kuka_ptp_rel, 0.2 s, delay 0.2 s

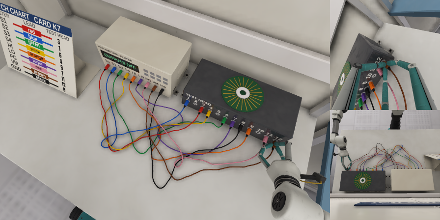R joints 97 80 -96 79 -87 32 -4, 742 -554 59, 79 0 -61, -61 -1 -79, 5, tips 0 -3 197, 9 7 199, -11 7 199. Torso joints 253. Base. Camera 386 -288 724, 40 21 -89, 47 -88 0

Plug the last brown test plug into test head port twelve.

PTP_REL {A1 -0.03, A2 -0.21, A3 0.05, A4 -0.32, A5 0.19, A6 0.04, A7 -0.20}
GRIP(11.6)
SET_thumb({thumb_x 0.0, thumb_y -1.0, thumb_z 0.9})
SET_index({index_x -1.0, index_y 1.3, index_z 0.1})
SET_middle({middle_x 1.0, middle_y 2.0, middle_z -1.2})
